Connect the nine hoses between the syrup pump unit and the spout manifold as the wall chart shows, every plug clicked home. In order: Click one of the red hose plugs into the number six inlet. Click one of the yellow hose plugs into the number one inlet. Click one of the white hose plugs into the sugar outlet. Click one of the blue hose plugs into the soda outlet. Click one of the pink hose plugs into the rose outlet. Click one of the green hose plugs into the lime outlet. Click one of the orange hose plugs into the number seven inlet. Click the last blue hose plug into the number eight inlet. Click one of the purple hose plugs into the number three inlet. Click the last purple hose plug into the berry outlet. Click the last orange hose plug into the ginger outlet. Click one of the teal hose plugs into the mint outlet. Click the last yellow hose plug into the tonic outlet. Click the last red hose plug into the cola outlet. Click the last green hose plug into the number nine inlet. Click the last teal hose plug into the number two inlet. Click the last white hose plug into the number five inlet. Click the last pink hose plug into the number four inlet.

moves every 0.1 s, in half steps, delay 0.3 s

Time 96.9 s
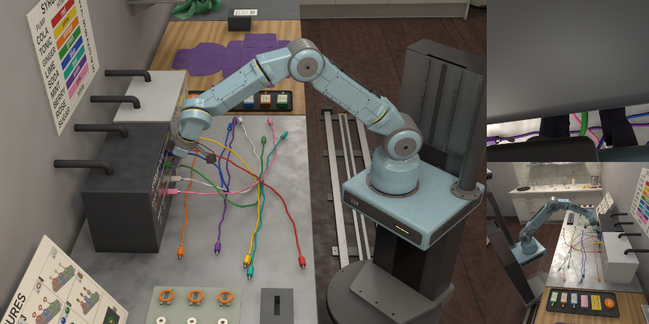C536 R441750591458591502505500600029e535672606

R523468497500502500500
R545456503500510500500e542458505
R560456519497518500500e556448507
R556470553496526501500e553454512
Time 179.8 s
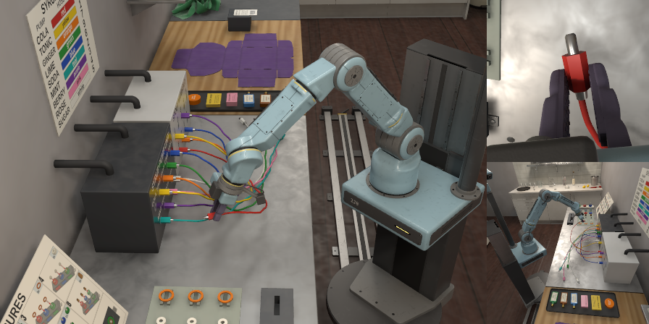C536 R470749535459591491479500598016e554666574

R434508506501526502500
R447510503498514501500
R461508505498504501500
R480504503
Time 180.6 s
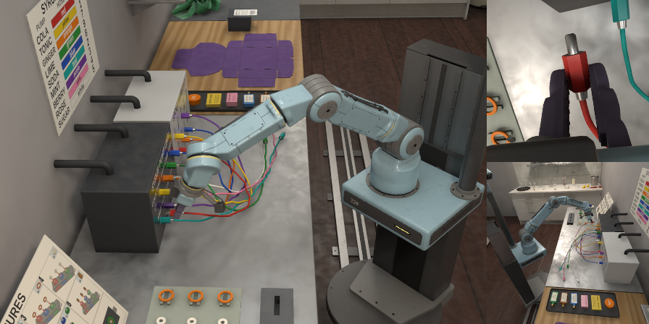C536 R449751538458591502504500600016e542681569

R493498511
R483496521500502500500
R478496524
R477496520
R480498513
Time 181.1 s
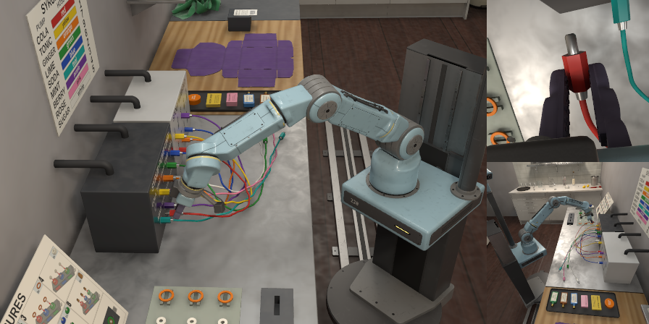C536 R448751540458591502505500600016e541681570

R479500506
R481500502
R481500502
R483500501
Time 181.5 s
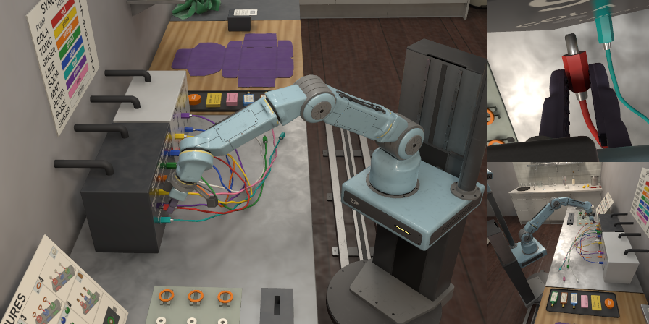C536 R444750543458591502505500600016e538684572

R480500500
R477500500
R476500501
hold
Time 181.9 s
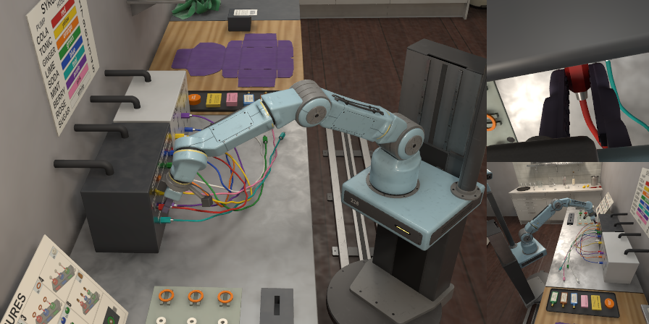C536 R440750543459591502506500600016e535687572

hold
R496500501
R501500502
R503500500
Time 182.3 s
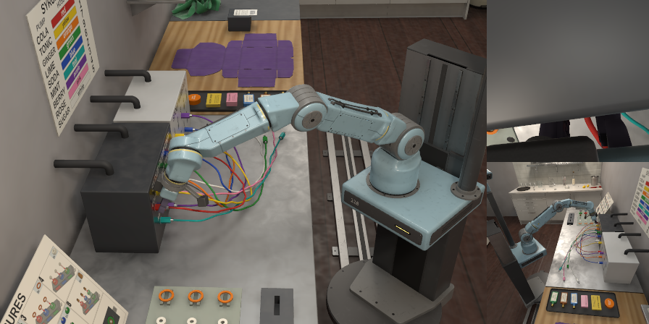C536 R439750543459591502506500600016e533689572

hold
hold
R503500500500500500514
hold
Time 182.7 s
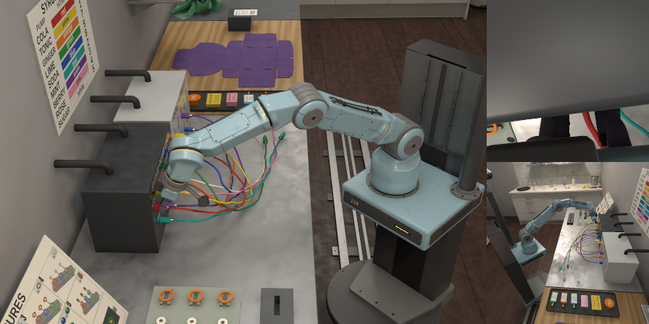C536 R439750543458591502505500600016e534688572

hold
hold
R504492499
R512476496
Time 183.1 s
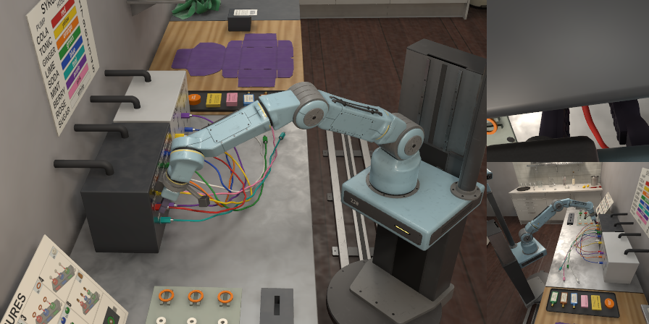C536 R439750543458591502505500600030e535687572

R532460498500504500500
R555452506500512500500
R566460527500520500500
R567480557502528499500
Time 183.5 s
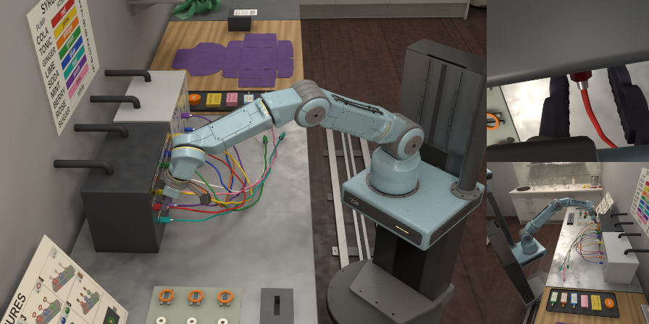C536 R442746543458591502506500600030e538683572

R560500585502534499500
R555512597500536500500
R547520600500534500500
R544524603502534499500
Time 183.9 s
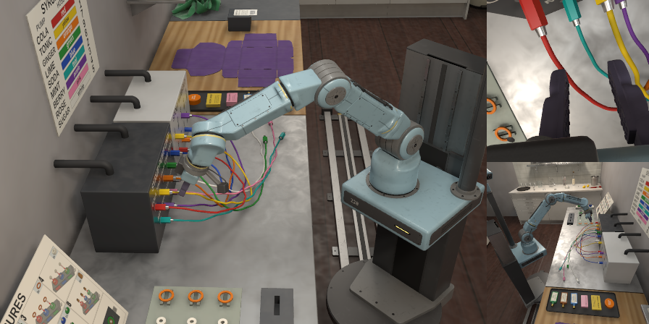C536 R456741554459590511525500597030e550669573

R544524603500536497500
R544522603499536498500
R543522601500536500500
R543524601502534499500
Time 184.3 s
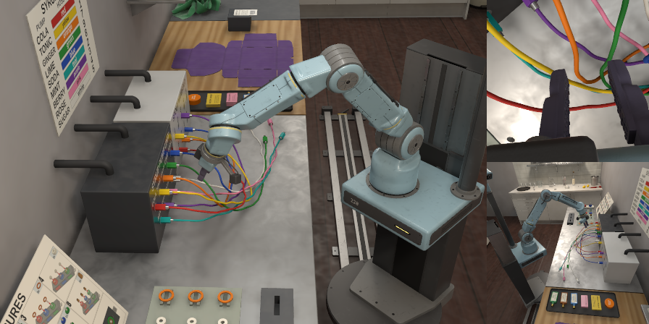C536 R466746576463591521549500587030e557663577

R543524601502534499500
R545522604500536500500
R545522601500534500500
R543522601502534499500
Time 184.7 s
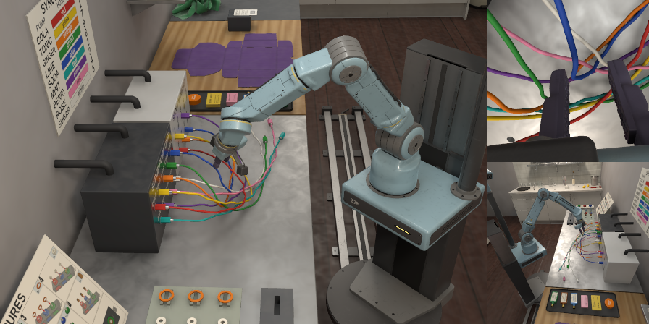C536 R476751598470591530570500571030e559660580

R543524601502534499500
R545524601500534500500
R545522601500534500500
R544522603500536500500
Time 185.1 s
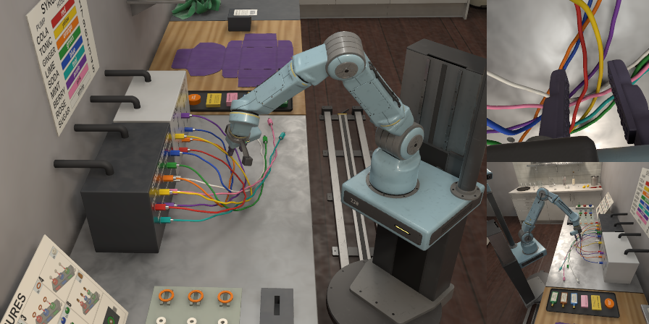C536 R486756620479591536586500551030e558659584

R543524598500534500500
R543526598502534499500
R540528591502530499500
R536534583500528500500
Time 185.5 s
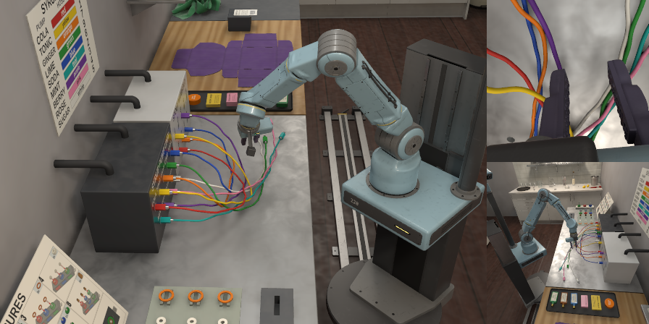C536 R496761642488591540596501527030e553660590

R531536567500522500500
R520536543500512500500
R510528520
R503514508
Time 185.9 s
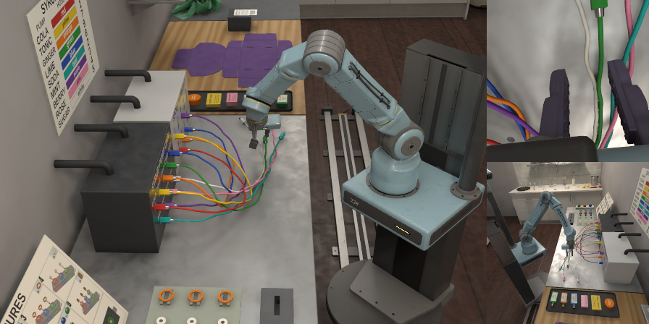C536 R504768659497591542600500506030e546664598

hold
hold
R503504518500500500492
R505510536
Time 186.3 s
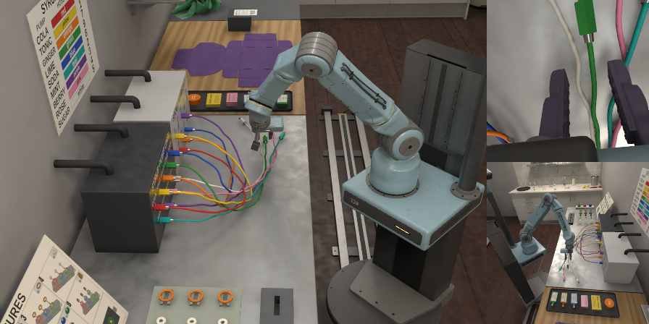C536 R505771662498591542600500505030e543666600

R507516548
R507520545
R507524535
R504528522499498498500
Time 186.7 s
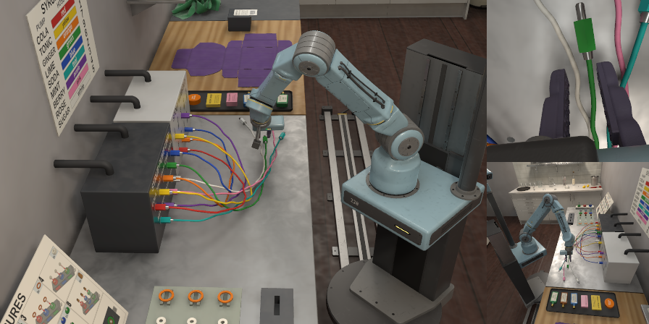C536 R506774670498591542600500505022e541667605

R503530510
R501528502500500500500
R501520492
R499510486
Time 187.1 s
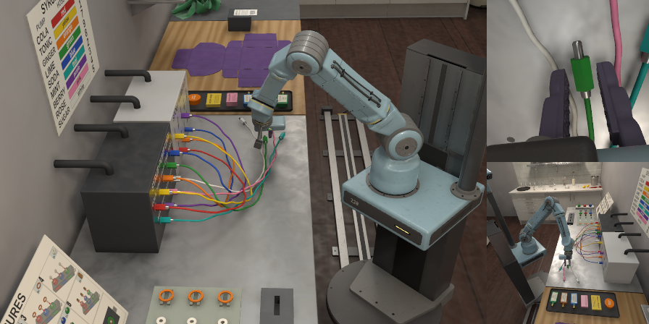C536 R507780674498591542600500506022e537670611

R500510487500500500478
hold
hold
hold
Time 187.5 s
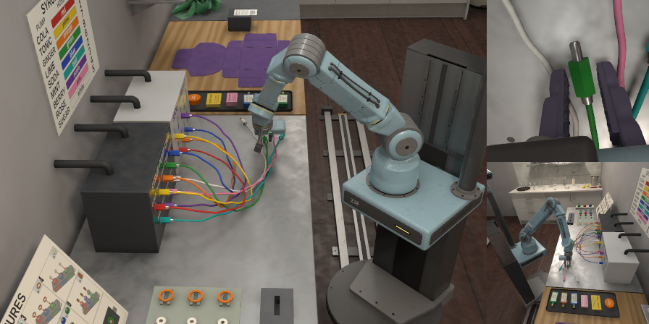C536 R507781672497590543600501505020e536671609

hold
hold
hold
hold
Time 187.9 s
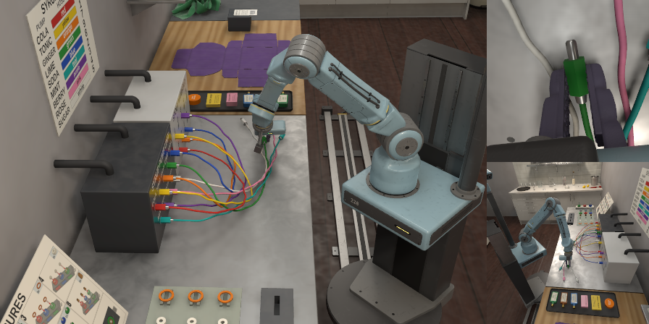C536 R507781672497590543600501505014e536671609

R501490484498498497500
R502470476498492497500
R502454473499482498500
R499450476500472500500
R490448477500468500500
R484452482500466500500
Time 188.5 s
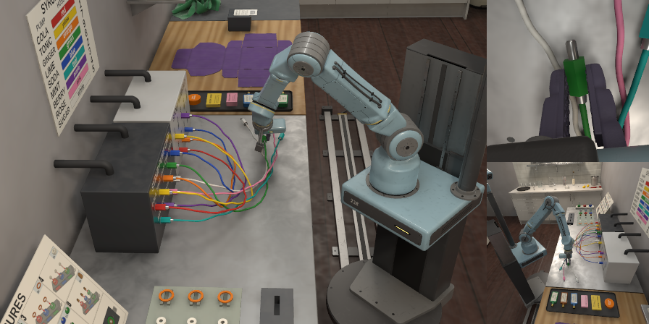C536 R507774668494591541599500515014e541666607

R471460492500464500500
R460470501500464500500
R453482508500464500500
R451492515500464500500
